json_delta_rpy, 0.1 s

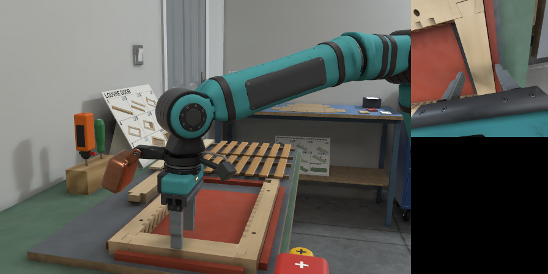R 757 357 67, 2 -1 -100, 17 99 -1, 66. Camera 662 1038 387, 8 -98 -20, -100 -8 0

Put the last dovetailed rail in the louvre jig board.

{"arm": {"position": {"x": 6.0, "y": -16.3, "z": 2.4}, "rotation": {"roll": -0.1, "pitch": 0.1, "yaw": 3.8}}}
